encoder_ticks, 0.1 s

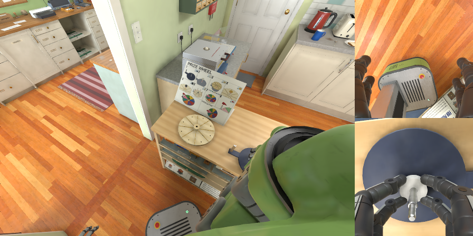R joints 68 -28 64 69 131 131 28, 205 -526 881, -2 -1 -100, 81 58 -2, 19, tips 19 -18 145, 18 18 145, -18 17 145, -18 -19 145. L joints 70 -26 23 80 153 91 -115, 165 424 681, 0 0 -100, 95 -30 0, 126, tips 18 74 147, 18 -74 147, -18 -74 147, -18 74 147. Torso joints 773. Base. Head -20 52. Camera 101 -26 1612, 58 -21 -79, -34 -94 0
2826,1724,2773,2827,3541,3537,2367,19,19,-18,145,18,18,145,-18,17,145,-18,-19,145,2842,1751,2309,2956,3791,3085,744,126,18,74,147,18,-74,147,-18,-74,147,-18,74,147,773,0,0,2048,1821,2641

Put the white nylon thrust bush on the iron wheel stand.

2827,1726,2767,2829,3546,3530,2371,5,19,-6,140,19,-1,137,-17,-1,138,-17,2,137,2842,1751,2309,2956,3791,3085,743,126,18,74,147,18,-74,147,-18,-74,147,-18,74,147,773,0,0,2048,1821,2641
